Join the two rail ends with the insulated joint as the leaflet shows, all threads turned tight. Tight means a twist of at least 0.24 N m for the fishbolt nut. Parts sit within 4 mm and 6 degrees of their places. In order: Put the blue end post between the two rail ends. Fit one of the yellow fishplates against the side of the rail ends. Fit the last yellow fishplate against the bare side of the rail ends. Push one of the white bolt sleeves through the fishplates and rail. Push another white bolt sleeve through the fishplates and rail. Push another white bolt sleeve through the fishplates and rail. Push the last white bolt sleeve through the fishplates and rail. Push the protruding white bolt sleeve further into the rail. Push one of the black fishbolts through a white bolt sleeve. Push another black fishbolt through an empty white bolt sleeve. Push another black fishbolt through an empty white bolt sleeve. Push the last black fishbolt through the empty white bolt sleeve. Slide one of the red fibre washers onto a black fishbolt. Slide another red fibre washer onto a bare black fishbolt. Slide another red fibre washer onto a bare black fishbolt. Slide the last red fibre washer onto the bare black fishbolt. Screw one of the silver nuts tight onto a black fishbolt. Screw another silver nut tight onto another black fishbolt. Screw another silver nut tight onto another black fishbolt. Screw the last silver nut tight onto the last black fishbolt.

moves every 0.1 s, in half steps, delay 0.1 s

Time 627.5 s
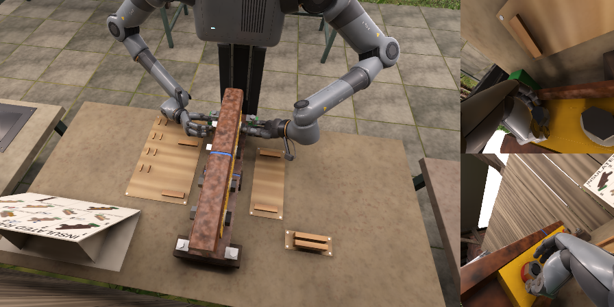C558 R482670385599500484485465407046t517516623i526578624m506578624r487540566e397628470 L512670379401500515491419441046t517484624i526422625m506422624r487460567e619621418

R502500500506500500500i500496500m500496500 L498500500496500501500i499506500m500505500
R502500499504500499500t500504500i500496500m500496500 L498500500494500500500t500496500i499506500m500505500
R502500499506500500500t500503500i500496500m500496500 Lt500496500i499506500m500505500
R500500498506500500500t500503500i500496500m500496500 L500500502496500501500t500496500i499506500m500499500
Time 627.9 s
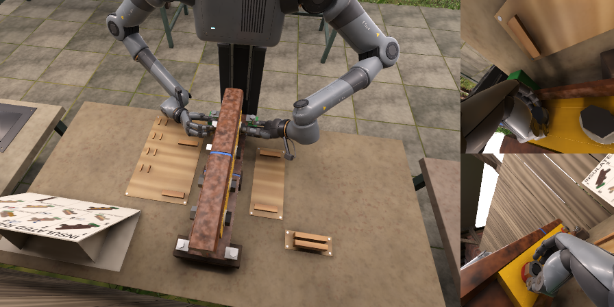C558 R482670385599500484485469406037t517520623i526574624m506573624r487540566e397628470 L511670379401500515492418444036t517480624i526428625m506427625r487460567e619621418

R500500500506500500500t500498500i500499500m500496500 L498500500496500501500t500501500i499506500m500499500
R500500500507500498500i500501500m500496500 L498500500496500501500t500495499i500504499m500504499
R500500500507500498500t501505500i500498500m500499500 L498498500496500501500t501483496i499509497m500510497r500500498
R500500500511500499500t502519496i499492498m500494498r500500498 L500498502491500502500t501480495i499509497m500510497r500500497
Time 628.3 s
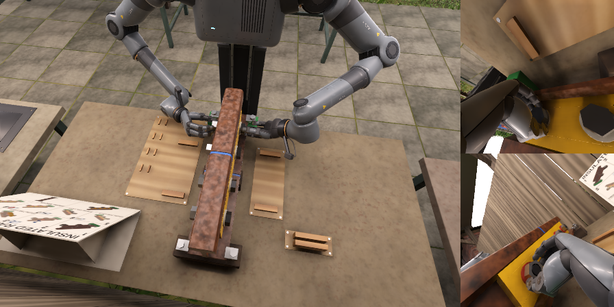C558 R483670384599500484485474405035t517519623i526572624m506569624r487540566e396627471 L511670379401500515492416446032t517479624i525433625m506427625r487460567e620621419

R500500502532500496500t502525494i499488497m500491496r500500497 L500498500474500504500t502479495i499510497m500511497
R502500500558500490500t501519495i499491498 L498498500455500507500t502478494i499511497m500512496r500500497
R500502498578500487500t502521495i499490498m500489496r500500497 L498500500442500510500t502476492i499512496m500514495r500500497
R500502500588500487500r500500497 L498500500435500510500t502473491i499514496m500515495
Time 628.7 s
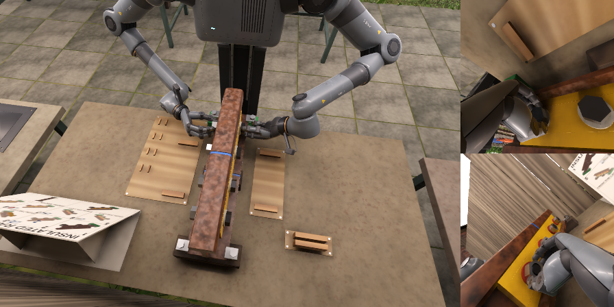C558 R483670384599499484484505401031t516522623i526570624m506569624r487540564e393621474 L511670379401500515495406468029t517476623i525433625m506428625r487459563e622619424

R500502500594498487500t503524493i499489497m500488496 L498500500431500511500t503470490i499515495m500517494r500500497
R500502500597498485500t503528492i499487497m500487495r500500497 L497502497427500512500m500516494
R500502500599500486500t504530490i499486496m500485494e494492499 L496504499427500512500r500499497
R502504500599500486500r500501497 L496504499426500514500t502468489
